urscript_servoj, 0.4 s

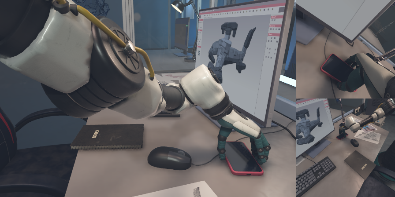R joints 36 36 29 -8 -61 82, 400 -701 15, 0 -1 -100, -15 -99 1, 69, tips 16 8 125, 20 92 128, 4 91 125, -13 91 121, -27 91 109. Torso joints 357. Camera -91 -410 342, 95 -12 -30, -13 -99 -3
servoj([0.6237, 0.6354, 0.5044, -0.1483, -1.0627, 1.4362])
rq_move(72)
set_thumb([0.016, 0.008, 0.125])
set_index([0.020, 0.092, 0.128])
set_middle([0.004, 0.091, 0.125])
set_ring([-0.013, 0.091, 0.121])
set_little([-0.027, 0.091, 0.109])
set_torso([0.357])

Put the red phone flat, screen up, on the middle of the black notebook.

servoj([0.5379, 0.6663, 0.7046, -0.0820, -1.1862, 1.4134])
rq_move(112)
set_thumb([0.016, 0.035, 0.121])
set_index([0.020, 0.084, 0.128])
set_middle([0.004, 0.077, 0.124])
set_ring([-0.012, 0.084, 0.122])
set_little([-0.027, 0.092, 0.109])
